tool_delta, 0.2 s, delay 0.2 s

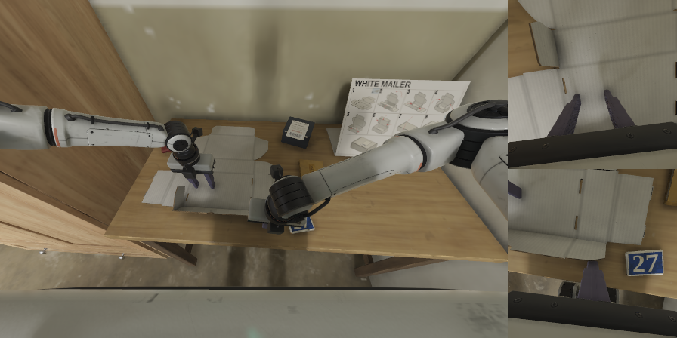R 38 517 183, -10 98 17, 99 11 -7, 0. L -187 544 343, 2 100 8, 100 -1 -6, 51. Base. Head 0 53. Camera 559, 0 79 61, 100 0 0

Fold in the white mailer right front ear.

R546501518502498500500 L494501519496499500499 B500500500
